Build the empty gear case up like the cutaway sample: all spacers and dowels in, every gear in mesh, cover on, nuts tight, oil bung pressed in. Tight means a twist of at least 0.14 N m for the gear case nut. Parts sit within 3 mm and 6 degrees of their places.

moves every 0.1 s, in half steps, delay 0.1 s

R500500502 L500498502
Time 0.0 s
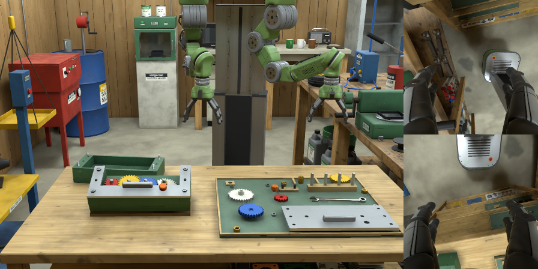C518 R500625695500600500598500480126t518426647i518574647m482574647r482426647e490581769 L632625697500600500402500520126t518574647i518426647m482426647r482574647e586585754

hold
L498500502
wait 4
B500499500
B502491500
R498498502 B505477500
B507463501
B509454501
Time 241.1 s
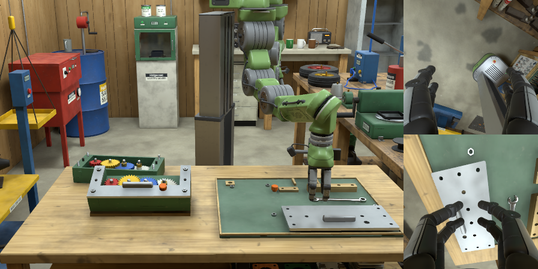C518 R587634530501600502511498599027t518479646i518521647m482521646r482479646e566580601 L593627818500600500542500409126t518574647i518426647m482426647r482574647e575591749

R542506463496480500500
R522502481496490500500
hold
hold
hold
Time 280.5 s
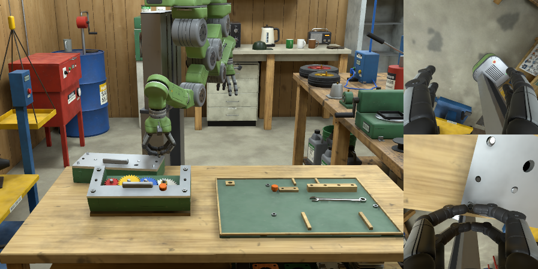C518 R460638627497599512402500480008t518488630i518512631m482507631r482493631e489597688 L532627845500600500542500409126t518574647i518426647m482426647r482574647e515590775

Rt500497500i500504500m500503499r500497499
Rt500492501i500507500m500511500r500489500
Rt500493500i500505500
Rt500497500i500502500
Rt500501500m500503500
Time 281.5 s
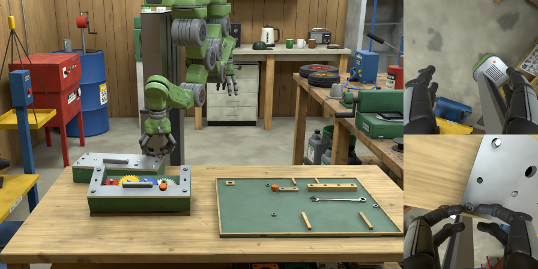C518 R459639626494599511410500456021t518481630i518518631m482519631r482481631e489597688 L532627845500600500542500409126t518574647i518426647m482426647r482574647e515590775

R489502489500388500500
R490500487500386500500
R492500485500386500500
R496498482500386500500
R500498484500386500500
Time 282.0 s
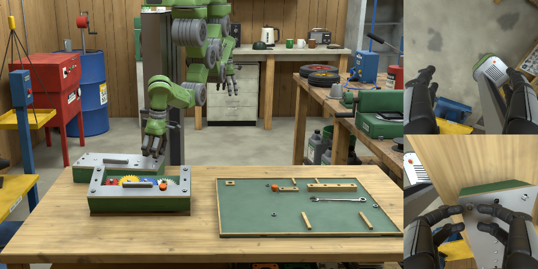C518 R456639622488599501497500400021t518481630i518518631m482519631r482481631e490597691 L532627845500600500542500409126t518574647i518426647m482426647r482574647e515590775

R504500483500386500500
R508500485500386500500
R511500487500388500500
R513500488500388500500e502502502
R515500494500386500500e502506500
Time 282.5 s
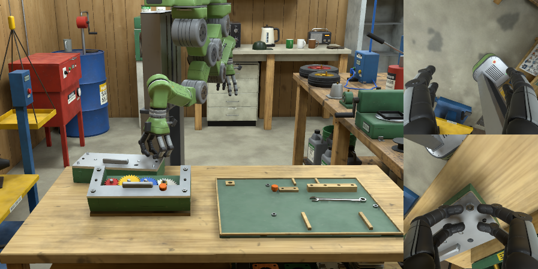C518 R459639618493599490581500441021t518481630i518518631m482519631r482481631e491595693 L532627845500600500542500409126t518574647i518426647m482426647r482574647e515590775

R516500496500386498500e502504498
R516500500500386500500
R516500502500384500500e499492494
R515500506500386500500e497490492
R513500511500386500500e497488492 Le500502500
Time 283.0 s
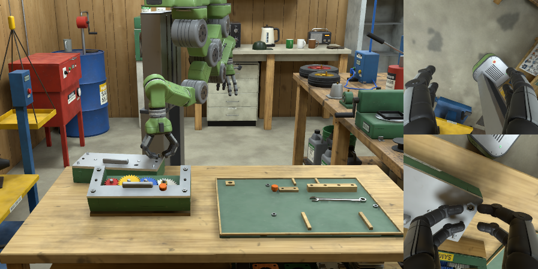C518 R463639618506599489589500545021t518481630i518518631m482519631r482481631e491595692 L532627845500600500542500409126t518574647i518426647m482426647r482574647e515591775

R512500513500386500500
R508500515500386500500e497490492
R504500518500386500500e495496491 Le500502500
R500498516500386500500e495496491 Le500504500
R498498516500384500500t500505500i500495500m500495500r500505500e495494491 Le500504500
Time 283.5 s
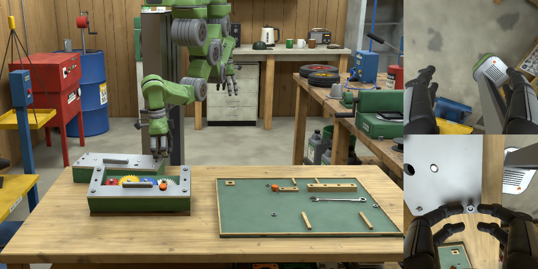C518 R466639622512599500502500600021t518481630i518518631m482519631r482481631e491592690 L532627845500600500542500409126t518574647i518426647m482426647r482574647e515591775

R496500515500384500500
R495500511500412500500t500504500i500495500m500495500r500505500e498494496
R497500506500458500500t500503500i500496500m500496500r500504500e498506496 Le500494498
Rt500499500i500499499m500499499r500502499
Rt500501498i500494497m500495497r500506497
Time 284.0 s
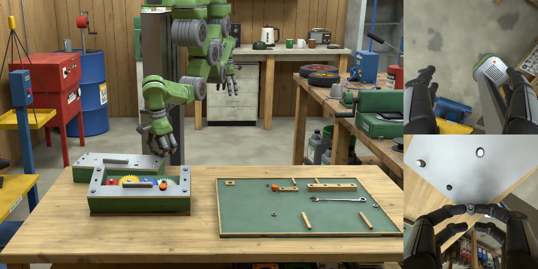C518 R465639625509599508434500575011t518487631i518513631m482512631r482488631e490591689 L532627845500600500541500409126t518574647i518426647m482426647r482574647e515591775

R502502496502526500500t500505496i500489493m500490494r500511493
R505500491500568500500t500508495i500485491m500487492r500513492
R506500485500598500500i500487492m500491495r500508495
R504500483500608500500t500508497i500486493m500491497r500508497e500526500
R502500482500608500500t500507497i500487494m500493498r500506498e502520502
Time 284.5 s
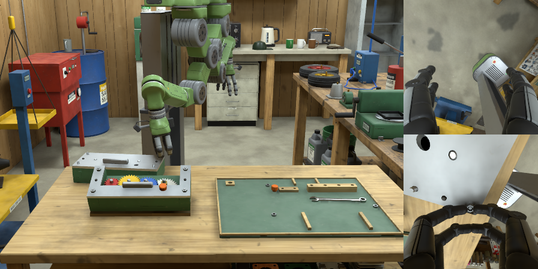C518 R466639622512599501494500600008t518488629i518512630m482506627r482495627e490596689 L532627845500600500541500409126t518574647i518426647m482426647r482574647e515591775

R498500482500608500500t500505498i500489495m500495498r500504499
R494502485500608500500t500503499i500491496m500498499r500502500e502524502 Le500498500
R492502485500606500500t500502499i500493497m500500499r500500501
R488502487500606500500t500501500i500495498m500501501r500499501
R487502489500608500500i500496498m500501501r500498501
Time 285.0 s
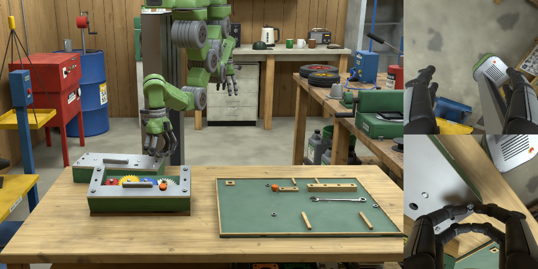C518 R464639618507599490582500558008t518488630i518512631m482507628r482494629e490603690 L532627845500600500541500409126t518574647i518426647m482426647r482574647e515591775

R485502492500608500500t501500500m500501501
R483502494500608500500i500497498m500502500r500498500
R482504498500608500500i500497499r500498501e498512500
R482504504500608500500i500498499m500502500
R485502508500608500500e500500500
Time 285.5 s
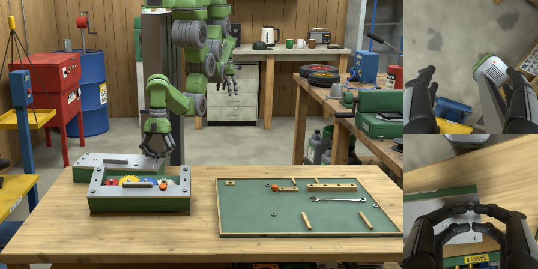C518 R459639618495599489591500459008t519487630i518512630m482509629r482491630e490608689 L532627845500600500542500409126t518574647i518426647m482426647r482574647e515591775

R485502510500608500500t499501500i500496499m500499500r500501499e500494500
R487502512500608500500i500495498m500498499r500502498e500488500
R492502515500608500500t500502500m500497499
R494502517500608500500t500502499r500502499
R498504516500608500500m500499500r500501500
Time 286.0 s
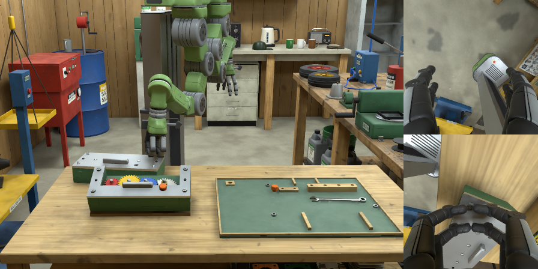C518 R457639621488599497522500402009t519487630i518512630m482508629r482492628e490607689 L532628845500600500542500409126t518574647i518426647m482426647r482574647e515590775

R502504516500608500500
R506502515500608500500t500502500i500496499m500501501r500500501
R508502515500608500500t500502500
R512502513502606500500
R513502509502608500500t500501500i500497499r500499500
